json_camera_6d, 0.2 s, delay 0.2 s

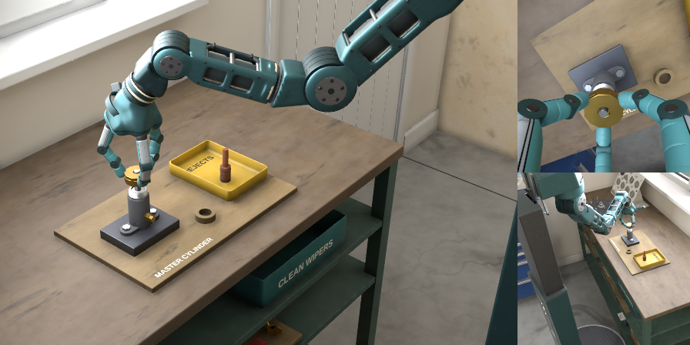R -218 -3 1542, -2 84 54, 100 7 -6, 38, tips 0 -27 152, 24 14 152, -25 14 152. Base. Camera 979, 2 -84 -54
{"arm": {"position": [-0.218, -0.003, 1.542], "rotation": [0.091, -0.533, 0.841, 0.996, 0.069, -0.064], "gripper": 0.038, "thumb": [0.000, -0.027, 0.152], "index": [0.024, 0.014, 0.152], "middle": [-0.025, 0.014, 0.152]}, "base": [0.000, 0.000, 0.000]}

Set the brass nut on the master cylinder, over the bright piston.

{"arm": {"position": [-0.218, 0.006, 1.547], "rotation": [0.091, -0.533, 0.841, 0.996, 0.070, -0.063], "gripper": 0.023, "thumb": [0.000, -0.012, 0.146], "index": [0.004, 0.005, 0.143], "middle": [-0.005, 0.005, 0.143]}, "base": [0.000, 0.000, 0.000]}
